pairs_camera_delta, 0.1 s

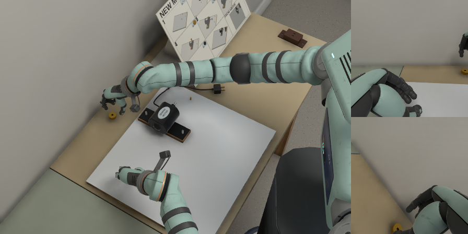R -192 -23 1556, -7 61 79, -94 -30 15, 24, tips 13 14 105, 13 64 106, 5 37 62. L -122 151 1423, 2 -5 100, 100 2 -2, 12, tips 13 -28 103, 17 -51 104, 4 -54 104. Base. Camera 1336, 0 -58 -82

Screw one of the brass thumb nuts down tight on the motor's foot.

R: position x=-10 y=-14 z=+18 rotation rx=+1.6 ry=+3.5 rz=-0.6 grip=+1 thumb thumb_x=+0 thumb_y=+0 thumb_z=+0 index index_x=+0 index_y=+0 index_z=+0 middle middle_x=+0 middle_y=+0 middle_z=+1 | L: position x=+0 y=+0 z=+0 rotation rx=+0.1 ry=+0.0 rz=+0.0 grip=+8 thumb thumb_x=-1 thumb_y=+5 thumb_z=+1 index index_x=+0 index_y=-4 index_z=+1 middle middle_x=+0 middle_y=-2 middle_z=+1 | base forward=+0 left=+0 turn_left=+0.0
